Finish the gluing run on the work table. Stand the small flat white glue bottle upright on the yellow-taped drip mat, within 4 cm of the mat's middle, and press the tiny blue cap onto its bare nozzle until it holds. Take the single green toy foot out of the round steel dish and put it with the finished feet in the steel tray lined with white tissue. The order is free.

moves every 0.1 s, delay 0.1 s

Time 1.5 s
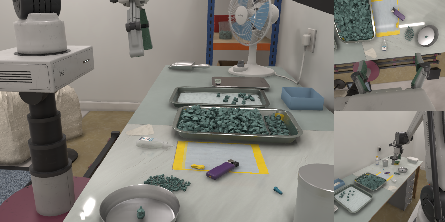C519 R486526417513599495494496400126e415398504

hold
B500499501
B500496504
B500492507
B500488511
B500484515
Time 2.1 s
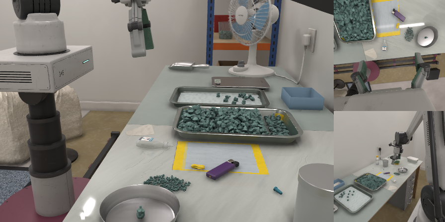C519 R487526417513599495495496400126e415398503

B500480519
B499476522
B499472525
B499468528
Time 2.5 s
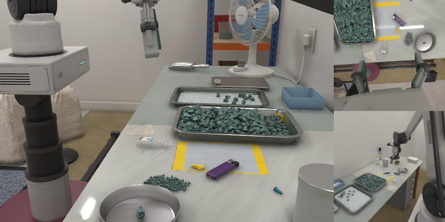C519 R493526415513599496500496400126e417398496

B497464532
B495460535
B495456538
B493452541
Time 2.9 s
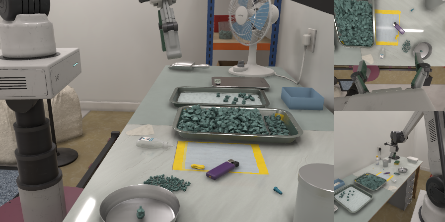C519 R501526411513599497510496401126e418398485

B490449543
B488445545
B486442547
B483440550
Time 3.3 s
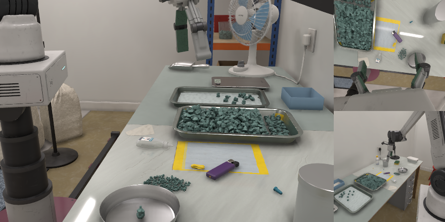C519 R512526406513599498522495403126e420398469

B480438552
B477436553
B473435554
B469435555
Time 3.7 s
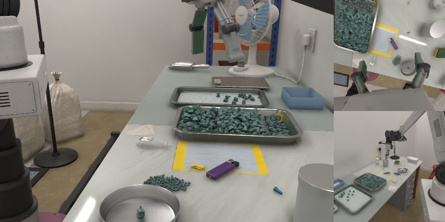C519 R522526401513599501537496407126e421398449

B466434556
B463434556
B460436556
B457438557
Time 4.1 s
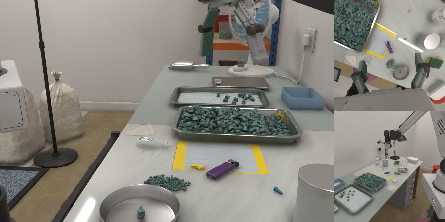C519 R527526396513599502550496414126e420398426

B455440557
B453442556
B451445555
B450449554
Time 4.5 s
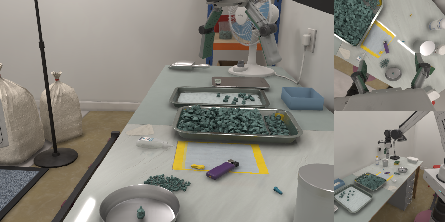C519 R529526391512599505566496425126e418398403

B450452553
B450456552
B449460551
B450463549
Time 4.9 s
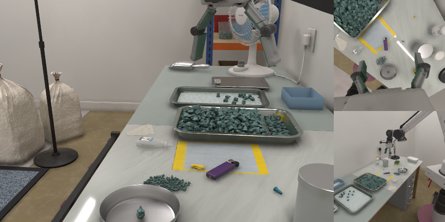C519 R526526388511599507577496436126e414398382

B452467546
B454471544
B457474542
B459478539
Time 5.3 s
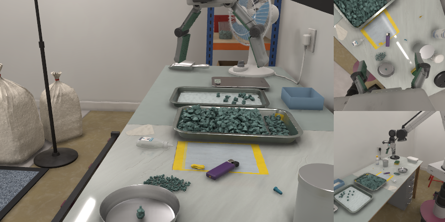C519 R519526386510599509585496448126e410398364

B462481536
B465483533
B468486530
B472489527
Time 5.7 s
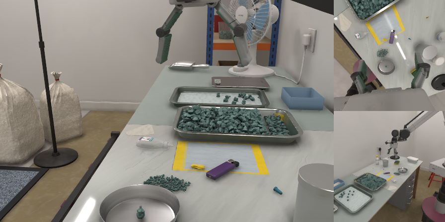C519 R513526385510599510590496457126e406398351

B475491523
B479492520
B483494516
B487496513
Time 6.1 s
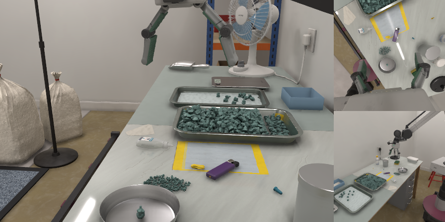C519 R507526384509599510593496464126e403398343

B491497509
B494498505
hold
hold
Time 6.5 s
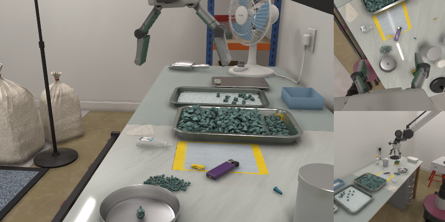C519 R505526384508599511594496467126e402398340

hold
hold
hold
R500501500
R500504500e500504500
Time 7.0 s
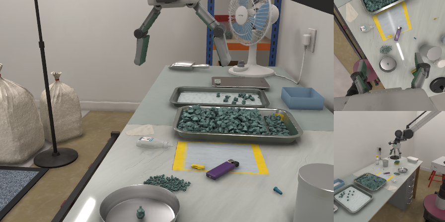C519 R505526384508599511594496467126e402398340

R500510500e500510500
R500518500e500518500
R500524500e501524500
R500530500e502528501
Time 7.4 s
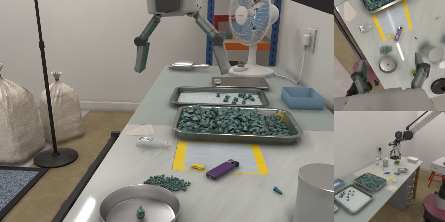C519 R505530384508599511594496467126e402401340

R500532500e503529501
R500530500e502528501
R500527500e501527500
R500527500e501527500
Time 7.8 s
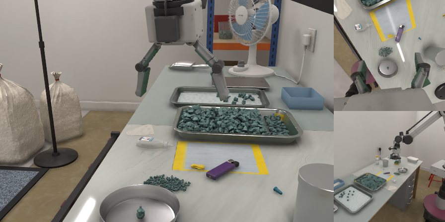C519 R505541384508599511594496467126e403411340

R500527500e501527500
R500527500e500527500
R500526500e500526500
R500525500e500526500
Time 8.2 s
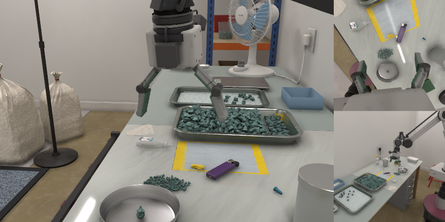C519 R505551384508599511594496467126e403421340

R500525500e500526500
R500526500e500527500
R500527500e500527500
R500527500e500527500
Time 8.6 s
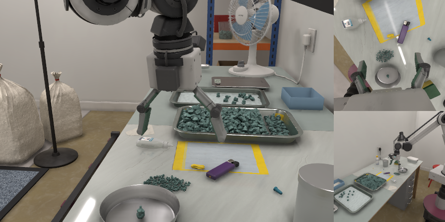C519 R505560384508599511594496467126e403430340

R500523500e498525499
R500516500e497521499
R500508500
hold
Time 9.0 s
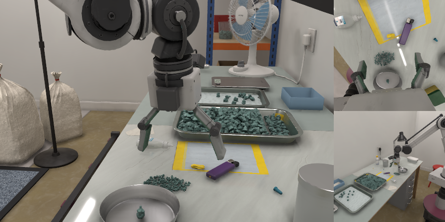C519 R505567384508599511594496467126e402439340

hold
hold
R500501500499489499460
R500501500498475497460
R500501500497458495460
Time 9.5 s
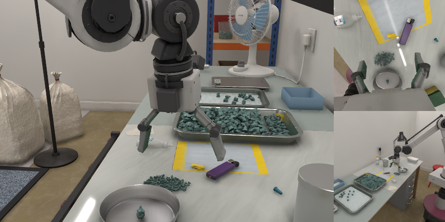C519 R505567384508599511595495470125e402440340

R500501500496445494460
R500500500495438493460
R500500500494435493460
R500500500494434493467
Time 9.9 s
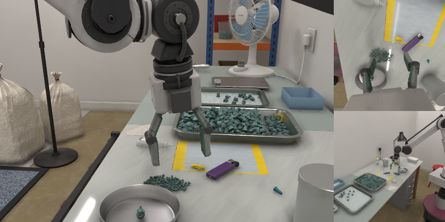C519 R505567384508599511595489528074e402440340

R500500500494433493500
R500500500495433493500
R500500500495433493500
R500501500495434493500
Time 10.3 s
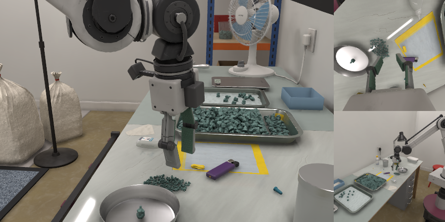C519 R505567384508599511545487589041e402440340

R500501500495434492500
R500500500494434492500
R500500500494433492500
R500500500494433493500
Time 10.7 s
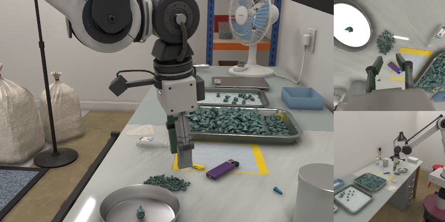C519 R505567384508599511466493594041e402440340

R500500500495433493500
R500500500495434493500
R500500500495434493500
R500500500494434492500
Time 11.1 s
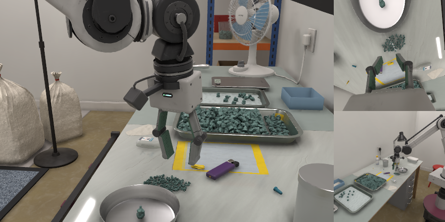C519 R505567384508599511409503541041e402440340

R500500500494433492500
R500500500494433492500
R500500500495434493500
R500500500495440494500
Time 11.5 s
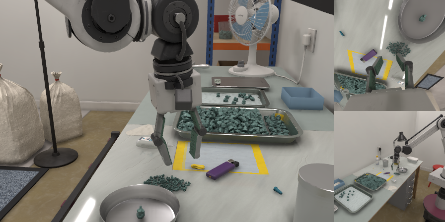C519 R505567384508599510408512462041e402440340

R499500498495448494500
R493500492495466493500
R486499485494482491500
R481496480492493488500
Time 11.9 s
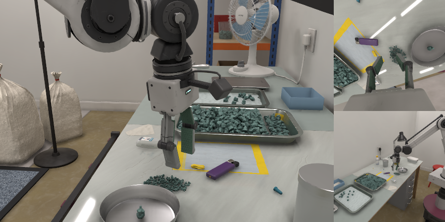C519 R504567383509599510450513414041e401439340

R480495478490496485500
R478494478489495483500
R477494478488494481500
R477493478488493481500
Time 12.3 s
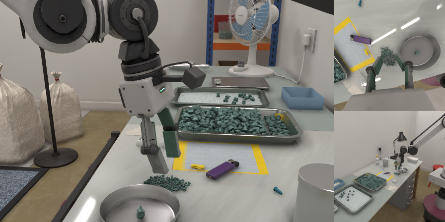C519 R497566376525597501460511409041e390435337

R478493478489493481500
R480494479490493482500
R481495481490493483500
R483496483491494486500
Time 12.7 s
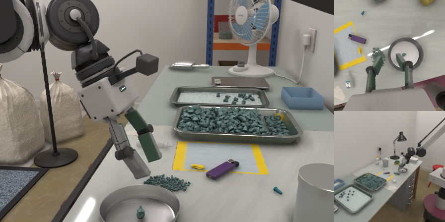C519 R489564369547588491470507405041e378431333

R485497484493495488500
R486499484494496490500
R488501484495497492500
R492505486497499495500
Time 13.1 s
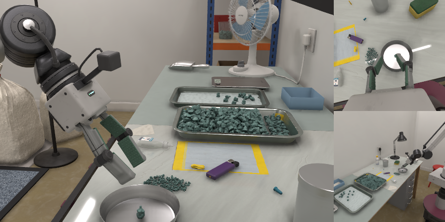C519 R484563364559579487476502403041e372430331

R496507489
R499506494
hold
hold
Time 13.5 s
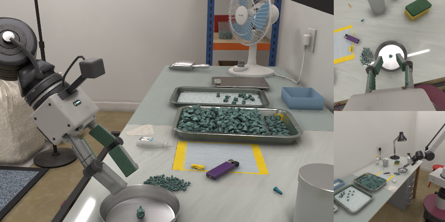C519 R482564359564575486478500402041e372430331

hold
R505506499500500500490
R509513498
R513519497
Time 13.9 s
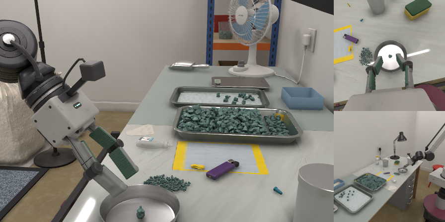C519 R482566358564575486478500402041e373430331

R512521497
R511521497
R509519498
R506515499
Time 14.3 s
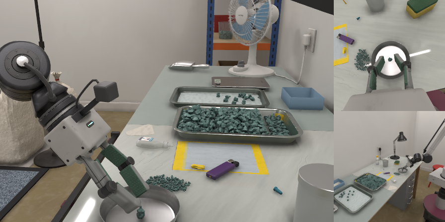C519 R487573357565575486478500402031e383432336

R503511499
R502506500
R501503500
hold
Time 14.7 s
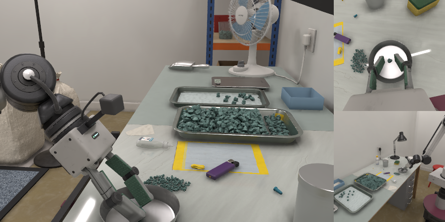C519 R488576357564575486478500402031e389434338

hold
R500500500500500500469
hold
hold
hold
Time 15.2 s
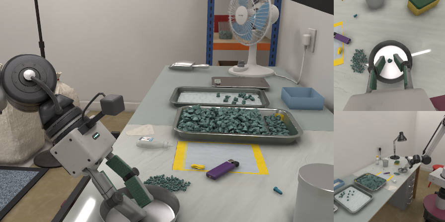C519 R488576357564575486478500402022e389435338

hold
hold
hold
hold
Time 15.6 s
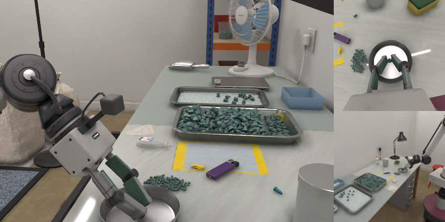C519 R488576357564575486478500402013e389435338

R500491500
R501482503500499500500
R504475514500498500500
R508475528500495500500
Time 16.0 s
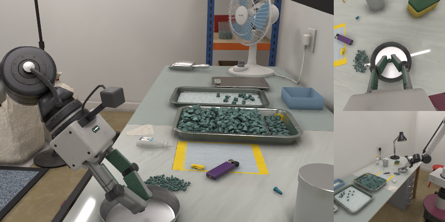C519 R488573358564575486478500402013e386433337

R514479544500493499500
R516483554500490499500
R519488562500489499500
R520490564500488499500
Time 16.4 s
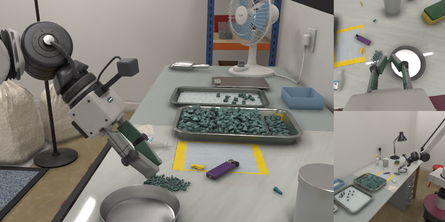C519 R493565373565575491487500401013e382432337

R520492565501488499500
R520494566501488499500
R520495566501488499500
R520497566501488498500
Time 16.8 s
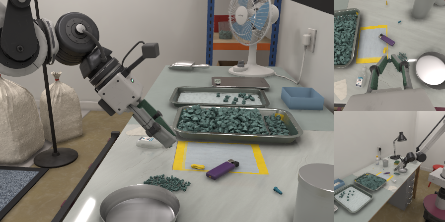C519 R500563396567575500501500400013e386434343

R520497565501489498500
R520498566501490498500
R520498566501490499500
R520499566501490499500
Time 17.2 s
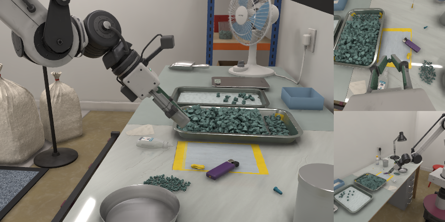C519 R507562419567573509513500401013e392439352

R520499565501490498500
R520500565501491498500
R520501565501491498500
R520501566501491498500
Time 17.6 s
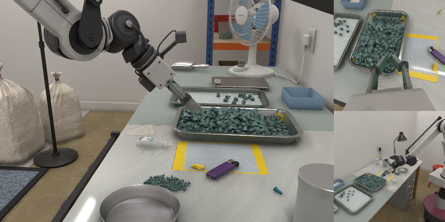C519 R514561442567572517524500403013e399445362

R520502566501491498500
R519502565501492498500
R520503565501492498500
R520504565501492498500
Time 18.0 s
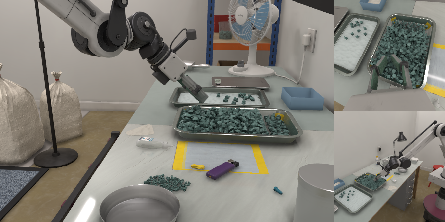C519 R521562462566571523533500406013e405453372

R520505565501492498500
R520506564501493498500
R519507563501493498500
R519508562501494498500
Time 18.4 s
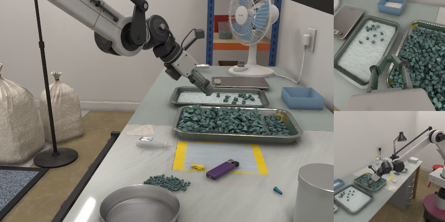C519 R529564487565570530542500409013e412465383

R517510557501495499500
R516512551501496499500
R513514543501496499500
R511516535
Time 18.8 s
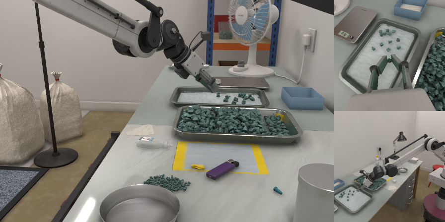C519 R534567505564569533547499412013e417481394

R508519524
R505520514
R503519506
R501515502
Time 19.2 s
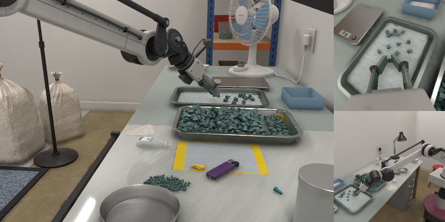C519 R537574515564568535549500413013e420493400

R500510500
hold
hold
hold
R500500500500500500512
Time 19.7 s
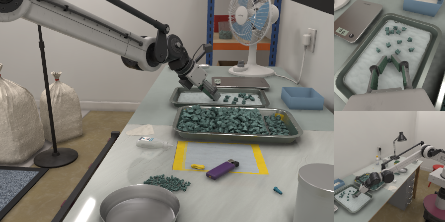C519 R537577516564568536549500413013e421495401

hold
R500500500
hold
hold
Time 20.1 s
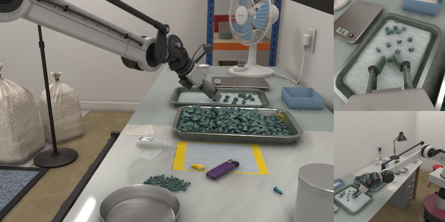C519 R537577516564568536549500413025e421495401

hold
R498491499
R495482496
R490474486500500501500
R486473476500501502500
R481474463500504507500
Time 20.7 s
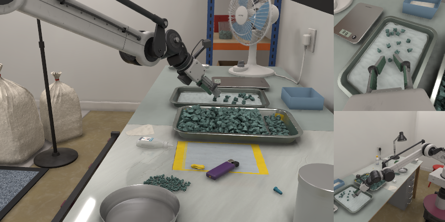C519 R536572514564568536549500413025e419490399

R478478456499508513500
R477483453498511518500
R478487455498512520500
R479490458498512521500
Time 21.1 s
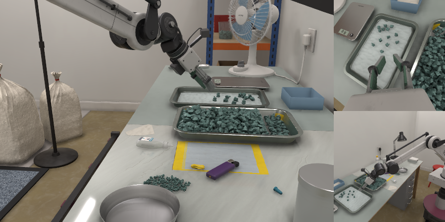C519 R529564500557576531542505409025e415475391

R480492458498512521500
R480493458497512522500
R480493458497511522500
R480493458497511522500
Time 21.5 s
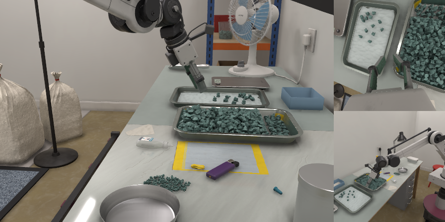C519 R521561485541589522526512404025e413467384

R480494458497512522500
R480495458497512522500
R480496457497511522500
R480496457498511522500
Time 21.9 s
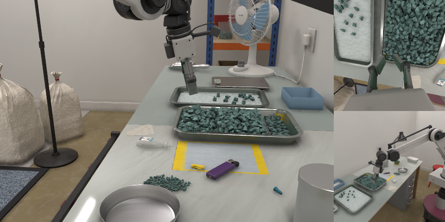C519 R515559472522596516512514402025e414462377

R480497457498511522500
R479498456497511523500
R479499456497510523500
R479500455497509523500
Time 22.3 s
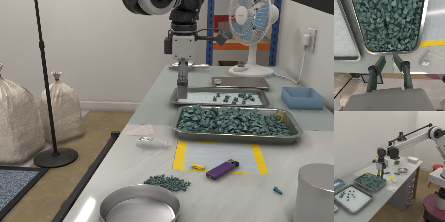C519 R507558455496599512493512401025e415459371

R479501456498509522500
R479503457498508521500
R480504460498507520500
R481507462498506517500
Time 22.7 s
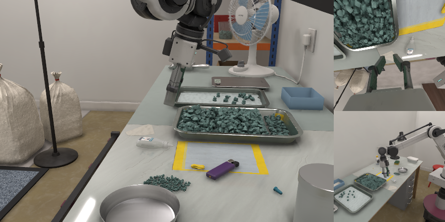C519 R500558442475596512481507402025e418458365

R483509465499505514500
R484512470499504509500
R487514476500502506500
R490515484
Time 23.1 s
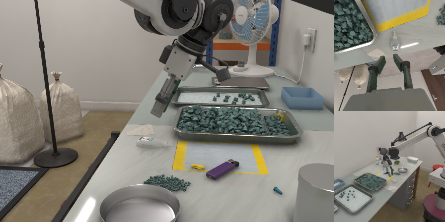C519 R493561428457589513472501404025e420457360

R494514491
R497509496
R499505499499500500500
hold
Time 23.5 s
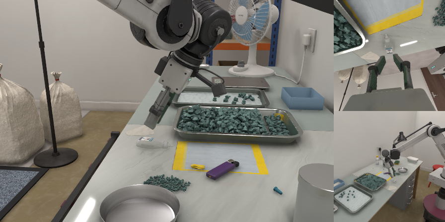C519 R490565423455588514472501404025e420456359

hold
hold
R499505501500500500530
R498511501
